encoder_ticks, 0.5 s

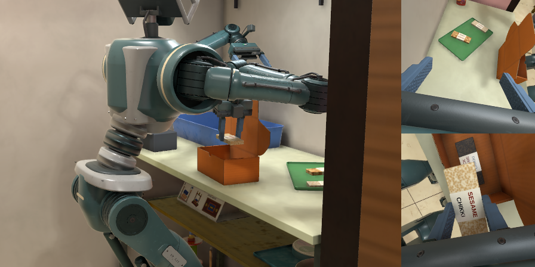R joints 81 28 -82 134 82 -87 24, 277 -23 887, 3 21 -98, 99 -16 0, 44. L joints 87 40 -51 40 116 -107 -76, 577 296 1068, 0 -82 -58, -100 0 0, 110. Torso joints 313. Base. Camera -660 -1556 1231, 47 86 -18, 88 -48 0
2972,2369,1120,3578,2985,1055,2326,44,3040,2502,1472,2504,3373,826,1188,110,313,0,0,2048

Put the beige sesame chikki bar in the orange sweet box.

2941,2374,1087,3572,2942,1077,2271,37,3041,2502,1472,2504,3373,826,1188,110,313,0,0,2048
